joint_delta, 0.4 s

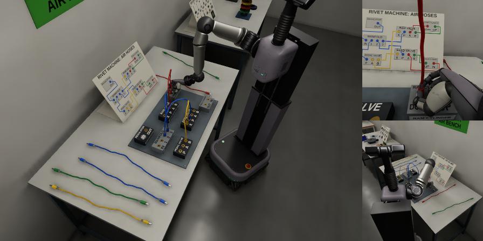R joints 120 29 -1 118 22 61 44, 492 -329 59, 71 7 -70, 12 -99 2, 2, tips 15 29 91, 16 49 92, 6 37 54, -8 35 48. Torso joints 827. Base. Camera 1151 612 1118, -41 -51 -76, -81 59 4

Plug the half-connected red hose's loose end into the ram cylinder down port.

R489503496495474500504498t504525481i506474477m500501499r500500500 B500500500
